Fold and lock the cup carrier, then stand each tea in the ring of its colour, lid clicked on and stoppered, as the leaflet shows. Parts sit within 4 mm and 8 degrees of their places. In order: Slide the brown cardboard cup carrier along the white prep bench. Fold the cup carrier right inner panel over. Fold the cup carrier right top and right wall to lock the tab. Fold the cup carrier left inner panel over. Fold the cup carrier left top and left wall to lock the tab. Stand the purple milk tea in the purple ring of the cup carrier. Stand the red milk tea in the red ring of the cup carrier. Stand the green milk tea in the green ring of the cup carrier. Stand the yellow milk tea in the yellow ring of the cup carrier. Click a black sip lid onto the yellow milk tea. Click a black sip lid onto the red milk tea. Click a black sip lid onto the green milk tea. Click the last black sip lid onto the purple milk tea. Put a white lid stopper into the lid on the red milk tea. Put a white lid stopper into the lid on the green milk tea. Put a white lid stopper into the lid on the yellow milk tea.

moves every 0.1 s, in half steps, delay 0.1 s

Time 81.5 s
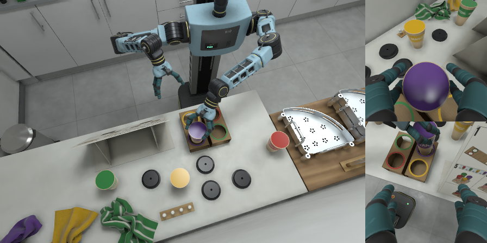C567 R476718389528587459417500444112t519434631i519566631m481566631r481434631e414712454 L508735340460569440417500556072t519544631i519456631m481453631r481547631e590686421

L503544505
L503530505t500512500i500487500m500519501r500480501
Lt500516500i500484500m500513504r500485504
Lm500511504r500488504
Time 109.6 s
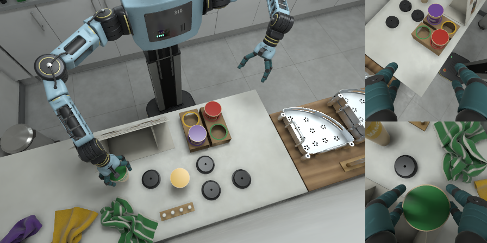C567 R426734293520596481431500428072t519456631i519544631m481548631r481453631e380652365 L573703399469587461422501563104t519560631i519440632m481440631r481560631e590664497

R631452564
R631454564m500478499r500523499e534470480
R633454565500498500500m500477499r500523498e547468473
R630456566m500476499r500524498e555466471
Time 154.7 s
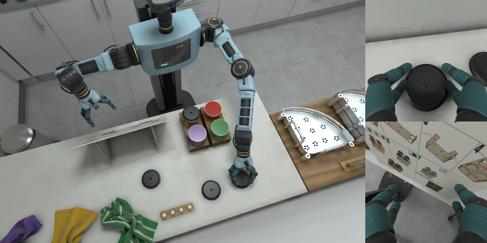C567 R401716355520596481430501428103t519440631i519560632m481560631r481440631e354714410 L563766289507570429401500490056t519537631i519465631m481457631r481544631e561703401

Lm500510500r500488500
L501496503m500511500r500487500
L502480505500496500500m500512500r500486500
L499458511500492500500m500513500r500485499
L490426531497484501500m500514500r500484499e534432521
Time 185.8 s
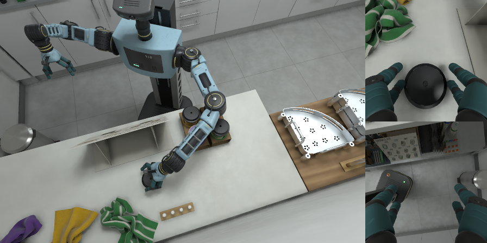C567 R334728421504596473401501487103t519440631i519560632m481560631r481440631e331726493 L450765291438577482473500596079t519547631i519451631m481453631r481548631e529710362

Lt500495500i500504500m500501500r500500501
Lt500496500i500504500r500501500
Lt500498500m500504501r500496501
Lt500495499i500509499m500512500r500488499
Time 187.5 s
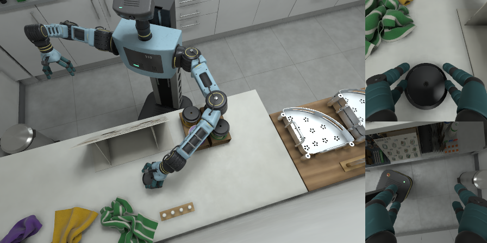C567 R334728421504596473401501486103t519440631i519560632m481560631r481440631e331726493 L452763292439577482471500596059t519538631i519462631m481456631r481544631e530709363

L616408559501484496500m500518499r500481499
L631408573501484496500m500519499r500480498
L637414586504484497500m500520499r500479498
L637420596504484497500m500521498r500478498
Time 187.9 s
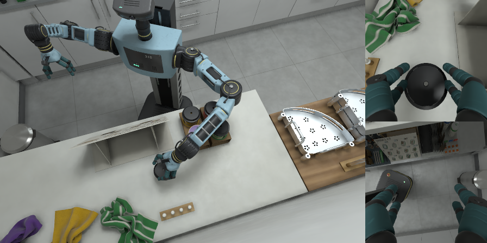C567 R334728421504596473401501486103t519440631i519560632m481560631r481440631e331726493 L469749300442578476463501593059t519538631i519462631m481456631r481543631e545704372

L634428607504484497500m500522498r500477498
L633436613502482500500m500523498r500476497
L628444622502482500500m500524498r500475497
L625452628500482502500m500525497r500474497
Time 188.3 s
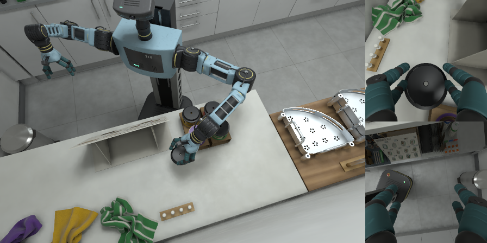C567 R334728421504596473401501486103t519440631i519560632m481560631r481440631e331726493 L489738316445578471454501589059t519538631i519462631m481457631r481543631e562707390

L618462635500482502500m500526497r500473497e543580645
L610472635500482502500m500527497r500472496
L587486618500484502500m500528496
L563500593500486502500m500529496r500471496
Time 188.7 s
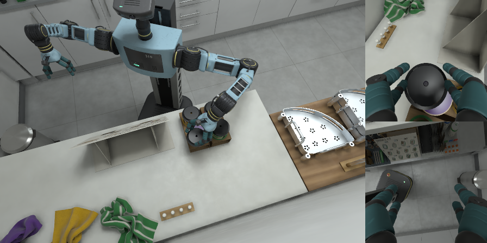C567 R335728421504596473401501486103t519440631i519560632m481560631r481440631e331726493 L507732335447577464445501584059t519538631i519462631m481457631r481543631e571718413

L538504559r500470495
L519504531m500530495r500469495
Lm500531495r500468495
Lm500532495r500467494
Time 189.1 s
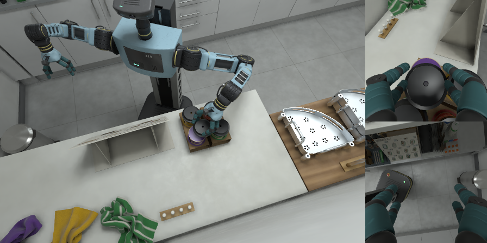C567 R335728421504596473401501487103t519440631i519560632m481560631r481440631e331726493 L514732344448576461441501581059t519538631i519462631m481457631r481543631e570726427

Lm500533494r500466494
Lm500534494
L498500500m500535493r500465493
L489504492m500536493r500464493
L475508482r500463492
L468512477m500537492
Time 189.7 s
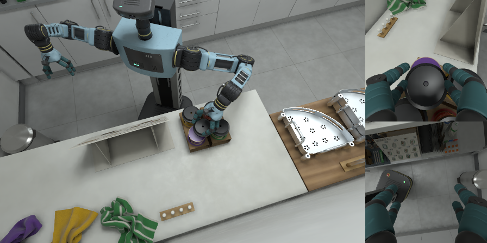C567 R335728421504596473401501487103t519440631i519560632m481560631r481440631e331726493 L513733344448577462441500581059t519538631i519462631m481457631r481543631e570726427

L468514477m500538492r500462491
L475518484500500502500m500539491r500461491
L486518490m500540491r500460491
L493520497r500459490
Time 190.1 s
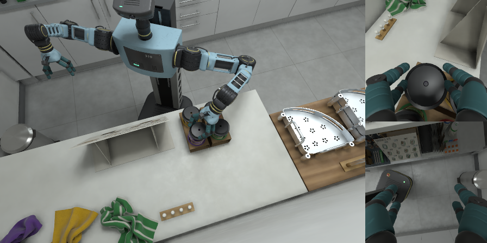C567 R334728421504596473401501487103t519440631i519560632m481560631r481440631e331726493 L509735341448577462442500581059t519538631i519462631m481457631r481543631e571723423

L498520500m500541490
L500522500m500542489r500458489
L500522500r500457489
Lm500543489
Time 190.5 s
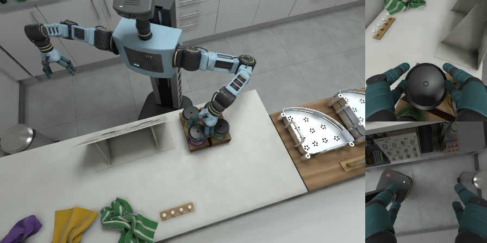C567 R335728421504596473401501487103t519440631i519560632m481560631r481440631e331726493 L508738340448576463441500581059t519538631i519462631m481457631r481543631e571723423

Lm500544489r500456489
Lr500456488
Lm500545488r500455488
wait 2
L500514500
L500518500
L498524498e498510500
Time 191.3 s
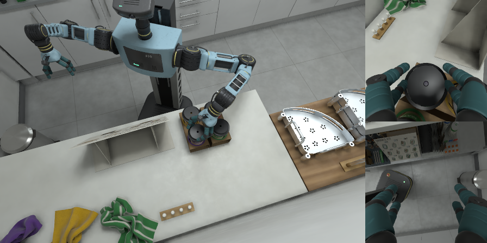C567 R334728421504596473401501487103t519440631i519560632m481560631r481440631e331726493 L508739340448576462441500581059t519538631i519462631m481457631r481543631e571723424

L498526498e498510500
L498526498e498508500
hold
hold
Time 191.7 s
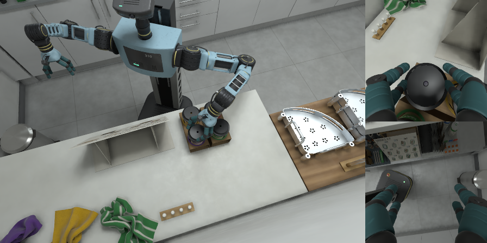C567 R334728421504596472401501486103t519440631i519560632m481560631r481440631e331726493 L507739340448576462441501581059t519538631i519462631m481457631r481542631e571724423

hold
L502518498
L502512500
L502506500
L504500501t500507500i500492500m500539492r500461492
Lt500519500i500481500m500529499r500472499
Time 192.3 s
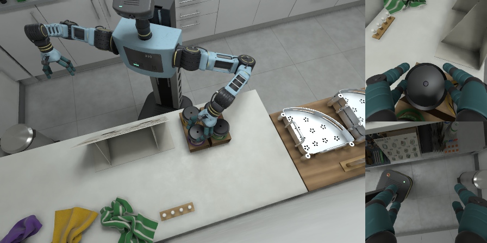C567 R334728421504596473401501487103t519440631i519560632m481560631r481440631e331726493 L507739340448577462441500581060t519538631i519462631m481457631r481542631e571724423

Lm500526501r500475501
L502502502i500487500m500523502r500477502
Lm500521501r500480501
Lm500518501r500482501
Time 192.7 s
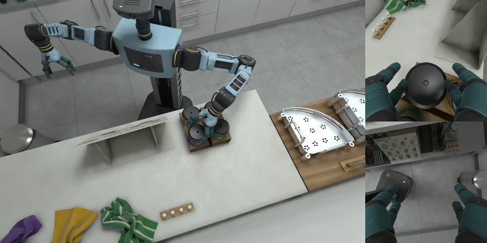C567 R334728421504596473401501486103t519440631i519560632m481560631r481440631e331726493 L508738340448576462441500581095t519556631i519444631m481457634r481543634e571724423

Lm500516501r500485501
Lm500513501r500488501
Lm500510500r500490500
Lm500508500r500493500
Lm500505500r500495500
Lm500503499r500498499
Lm500500499r500501499
Lm500498499r500503499
Lm500495499r500505499
Lm500493499r500507498
Lm500491499r500509498
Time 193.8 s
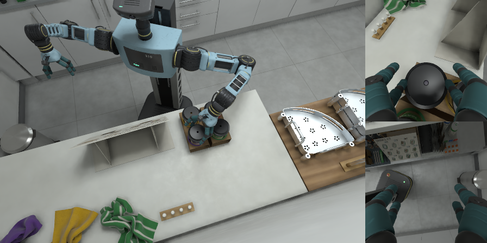C567 R334728421504596473401501487103t519440631i519560632m481560631r481440631e331726493 L508739340448576462441500581097t519557631i519443631m481455633r481546633e571724424

Lm500490498r500510498
Lm500490498r500509498
Lm500491498r500505499
Lm500495499r500502500
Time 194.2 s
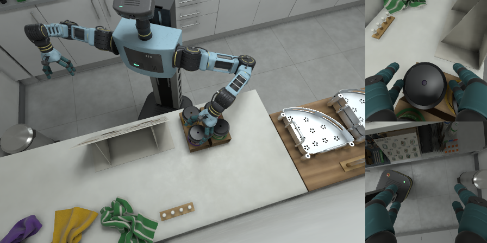C567 R334728421504596473401501487103t519440631i519560632m481560631r481440631e331726493 L508739340448577462441500581097t519557631i519443631m481446632r481555631e571724424

Lm500499500
hold
L500488500t500488500i500512500m500513500r500487500
L500472498500498500500r500488500
L498462474500494498500t500489500i500511500m500512500r500488500
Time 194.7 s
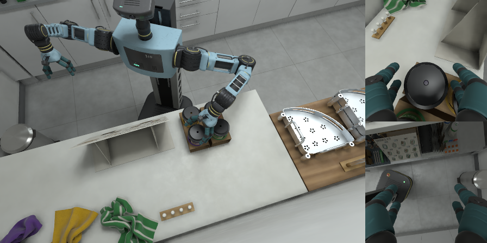C567 R335728421504596473401501486103t519440631i519560632m481560631r481440631e331726493 L508739340448576462441500581094t519554631i519445631m481444631r481555631e571724424

L493464432501486496500t500489500i500511500m500512500r500488500
L489480388503480495500t500488500i500511500m500512500r500488500
L483500353503476495500t500489500i500511500m500512500r500488500
L480518335504474497500t500488500i500512500m500512500r500488500
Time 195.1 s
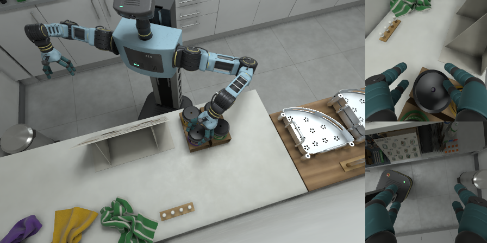C567 R335728421504596473401500487103t519440631i519560632m481560631r481440631e331726493 L507734332451578461437500578063t519539631i519459631m481459631r481540631e571719415

L479530327502472498500t500493500i500512500m500512500r500489500
L479536327500472498500t500495500i500506500m500505500r500495500
L479542327498470498500t500496500i500506500m500505500r500495500e431448383
L479546327496470499500t500496499i500504499m500503499r500496499e417458381
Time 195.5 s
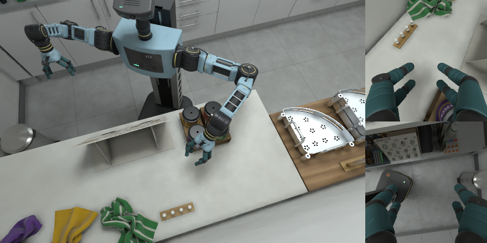C567 R335728421504596473401500487103t519440631i519560632m481560631r481440631e331726493 L504737307457580457428498569041t519528631i519471631m481472631r481528631e565709396

L479548327494468499500t500492498i500511498m500511498r500489498e405470387
L479550329492466499500t500499500i500502500m500502500r500499500e392484389
L478554335490466502500e380502393
L481554355490466502500t500503501e381510409
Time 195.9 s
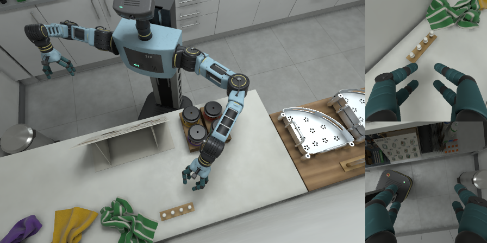C567 R335728421504596473401500487103t519440631i519560632m481560631r481440631e331726493 L501745280464580451418498557027t519522630i519478630m481478630r481521630e551703377

L484550385490470502500e394520428
L490538423492476499500e422520454
L495522458
hold
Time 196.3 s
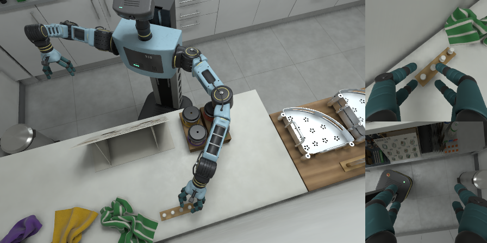C567 R334728421504596473401500487103t519440631i519560632m481560631r481440631e331726493 L498752260471578444410499544033t519525631i519476631m481476631r481525631e534705365

hold
L502502500498498500500
hold
hold
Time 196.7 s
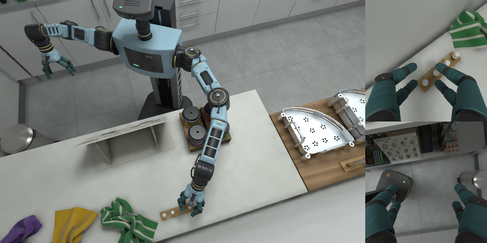C567 R334728421504596473401501487103t519440631i519560632m481560631r481440631e331726493 L498754257474577442409500541033t519525631i519476631m481476631r481525631e532706364

L500516500
L500532498
L500548498
L500550500
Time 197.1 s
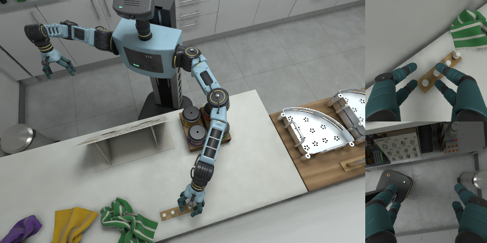C567 R334728421504596473401501487103t519440631i519560632m481560631r481440631e331726493 L498756257474577441409500541033t519525631i519476631m481476631r481525631e531707364

L502538502
L502522502
hold
Lt500494500i500506500m500506500r500494500
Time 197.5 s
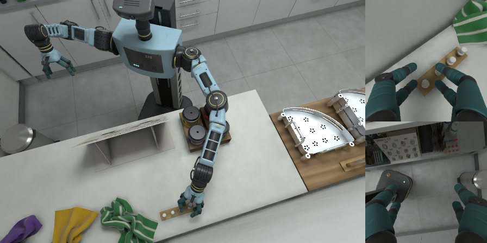C567 R334728421504596473401501487103t519440631i519560632m481560631r481440631e331726493 L498762257474577441409500541033t519525631i519476631m481476631r481525631e531710363

Lt500490500m500510500r500489500
Lt500495500m500507500r500493500
Lt500495500i500506500m500505500r500495500
Lt500499500i500502500m500501500
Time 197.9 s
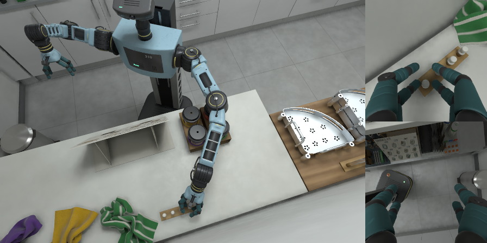C567 R334728421504596473401501487103t519440631i519560632m481560631r481440631e331726493 L498763257474577441409500541020t519517631i519481631m481483631r481518631e530710363

Lt500495498i500506498m500506498r500494498
Lt500499500i500501500m500501500r500499500
Lt500497499i500506498m500505498r500495498
Lt500495498i500509497m500509497r500491497
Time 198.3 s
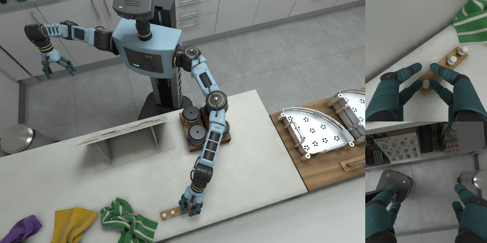C567 R334728421504596473401501487103t519440631i519560632m481560631r481440631e331726493 L498763257474577441409500541013t519514630i519485630m481486630r481515631e530710363

Lt500492497i500512495m500512495r500488495
Lt500494498m500511496
Lt500497499i500505498
Lt500506503i500492504m500499501r500501501
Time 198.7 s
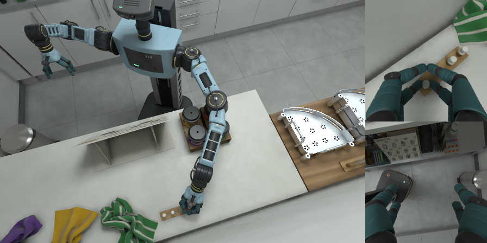C567 R334728421504596473401501487103t519440631i519560632m481560631r481440631e331726493 L498763257474577441409500541000t519508628i519494627m481487630r481513630e530710363

hold
Lm500499501r500501501
Lm500500501r500500501
hold
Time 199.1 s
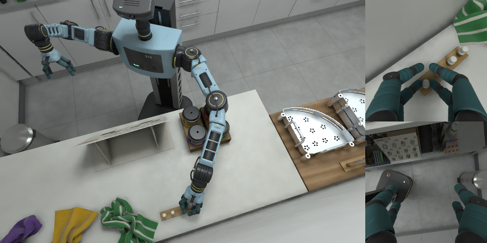C567 R334728421504596473401501487103t519440631i519560632m481560631r481440631e331726493 L498763257474577441409500541010t519514631i519487631m481485631r481515631e530710363

L500496502
L501480504i500499500r500499499
L503460508500502500500m500501499r500499499
L511436533500512500500
L522422563502522500500
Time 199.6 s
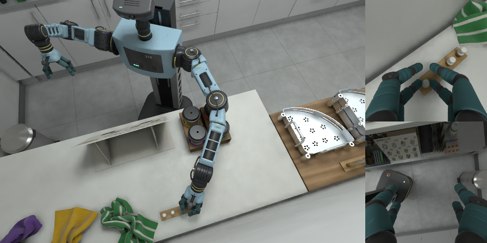C567 R334728421504596473401501487103t519440631i519560632m481560631r481440631e331726493 L498761257474577441409500541011t519514631i519486631m481485632r481515631e531709363

L535418604504532499500
L545420635504536497500
L551428656504538497500
L552436666504540499500m500501500
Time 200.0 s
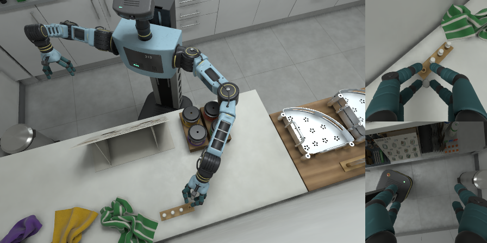C567 R334728421504596473401501486103t519440631i519560632m481560631r481440631e331726493 L502749269467577446415500552012t519514631i519486631m481485631r481515631e545704372

L553444670504540499500r500499500
L553448672504540499500m500502500
L554452674504540499500
L554454676504540499500m500502499r500498499
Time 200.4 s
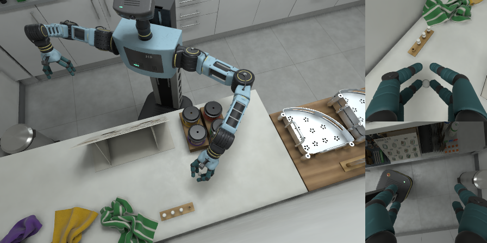C567 R335728421504596473401501486103t519440631i519560632m481560631r481440631e331726493 L510740294458578453426501568012t519514631i519486631m481485631r481515631e562707390

L554456676504542499500e543552617
L552458676504542499500e529558609
L552462676502544500500
L550466676502544502500
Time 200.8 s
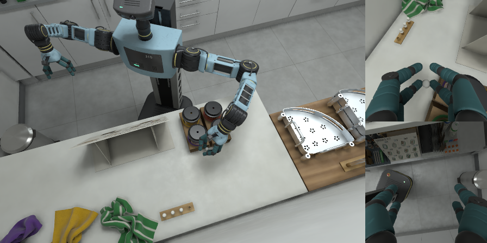C567 R335728421504596473401501486103t519440631i519560632m481560631r481440631e331726493 L518733321450578463441501581012t519514631i519486631m481486631r481515631e570715409

L550470678502546502500
L550474678502546502500e492564590
L550482674503548504500e487554587
L546492667503550504500r500498500e485536596
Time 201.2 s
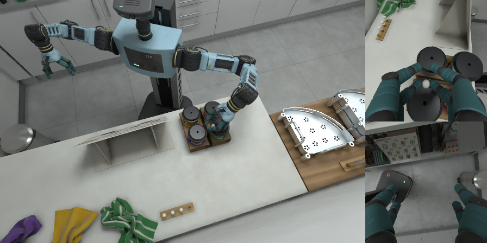C567 R335728421504596473401501486103t519440631i519560632m481560631r481440631e331726493 L526728347443578474461502592012t519514631i519486631m481486631r481514631e571724426

L538508638503546504500e486512589
L527518605503540504500e487502573
L516518564502528502500
hold
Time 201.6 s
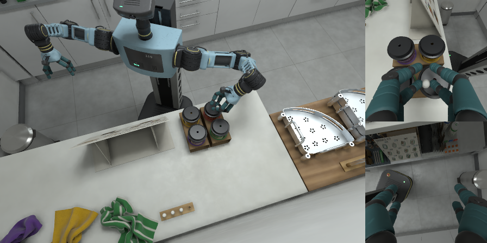C567 R335728421504596473401501487103t519440631i519560632m481560631r481440631e331726493 L532728370437577488482501598012t519514631i519486631m481486631r481514631e568729439

hold
Lm500502500
Lr500497499
hold
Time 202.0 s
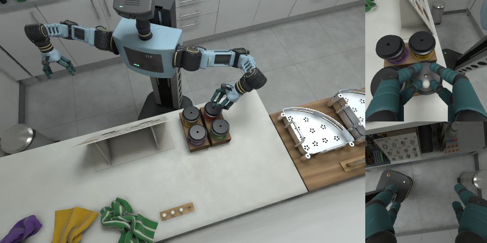C567 R335728421504596473401501487103t519440631i519560632m481560631r481440631e331726493 L533729374436577493489501599012t519514631i519486631m481486631r481514631e568729442

hold
hold
hold
L488502498
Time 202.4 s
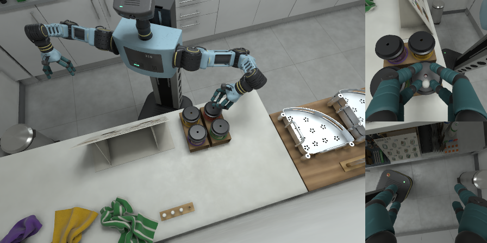C567 R335728421504596473401501486103t519440631i519560632m481560631r481440631e331726493 L533729374436577493490500599012t519514631i519486631m481486631r481514631e568729442

L477506497
L471510496
L475512496
L484512499r500498499
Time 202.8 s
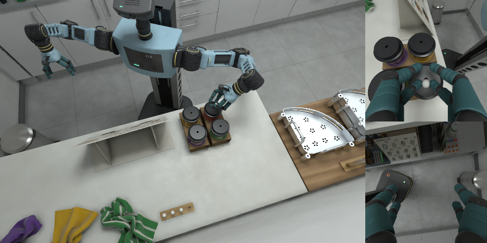C567 R335728421504596473401501487103t519440631i519560632m481560631r481440631e331726493 L530730374436577493490500599012t519514631i519486631m481486631r481514631e568729442

L492512499
L496514501m500503499
L500514500r500498499
L500518500
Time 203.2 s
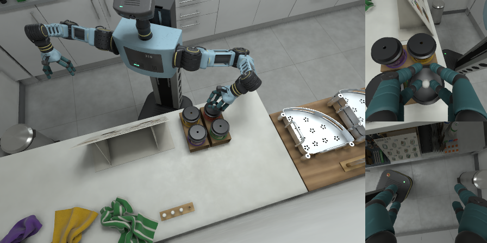C567 R335728421504596473401501487103t519440631i519560632m481560631r481440631e331726493 L528732374436577493490500599012t519514631i519486631m481486631r481514631e568729442

L500518500
L500516502
hold
hold
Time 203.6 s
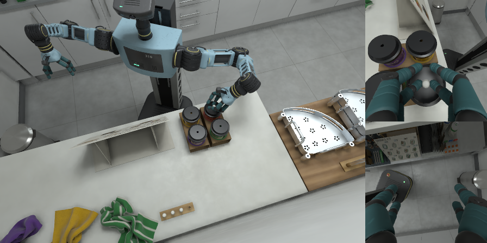C567 R335728421504596473401501487103t519440631i519560632m481560631r481440631e331726493 L528735374436577493490500599012t519514631i519486631m481486631r481514631e567730444

L500500500m500503498
hold
hold
Lm500502499
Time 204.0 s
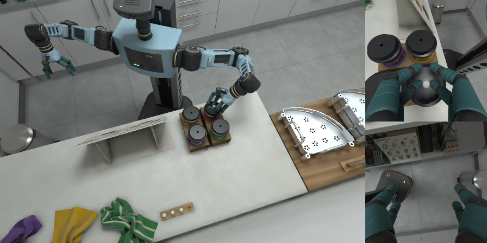C567 R335728421504596473401501487103t519440631i519560632m481560631r481440631e331726493 L528735374436577493490500599012t519514631i519486631m481486631r481514631e567730444

hold
L500500500
L500500498m500502500r500497499
hold
hold
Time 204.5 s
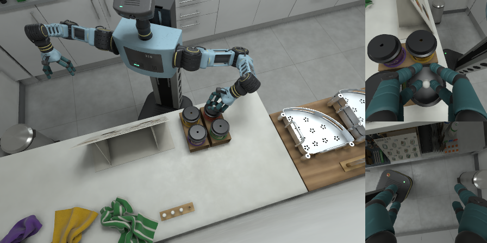C567 R335728421504596473401501487103t519440631i519560632m481560631r481440631e331726493 L528735374436577493490500599012t519514631i519486631m481486630r481514631e567730444

hold
hold
hold
Lt500511500i500489500m500490500r500509500
Lm500488500r500511500
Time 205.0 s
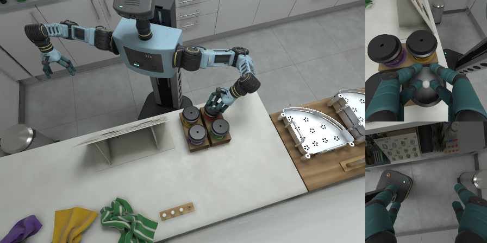C567 R335728421504596473401501487103t519440631i519560632m481560631r481440631e331726493 L528735373436577493490500599012t519514631i519486631m481486631r481514631e567730444

Lm500488500r500512500
Lm500494500r500506500
Lm500498500r500502500
hold
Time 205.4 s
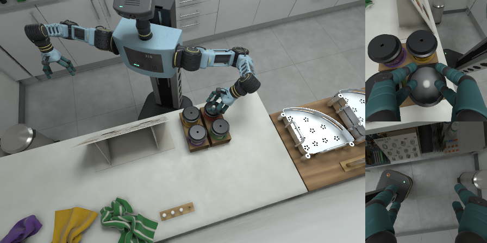C567 R335728421504596473401501487103t519440631i519560632m481560631r481440631e331726493 L528735373436577493490500599033t519525631i519475631m481475631r481525631e567730444

Lm500501500
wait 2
L500482500
L497464494500498500500
L484456464502488500500
L466462428502478500500e519474438
